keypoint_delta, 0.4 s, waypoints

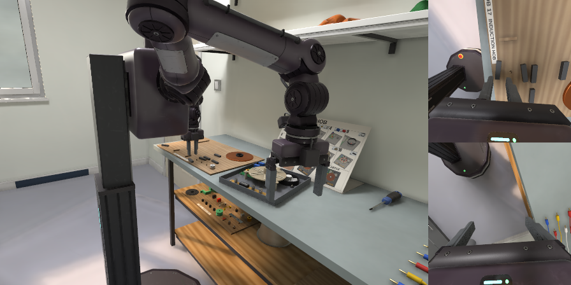R 187 253 503, 0 100 0, 96 0 26, 110. L -104 405 1236, 1 100 0, 88 0 47, 26. Base. Camera 466, 1 27 96, 100 -2 0

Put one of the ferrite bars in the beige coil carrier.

R501500500499500500499500499 L489502507501501500500501502 B500500500
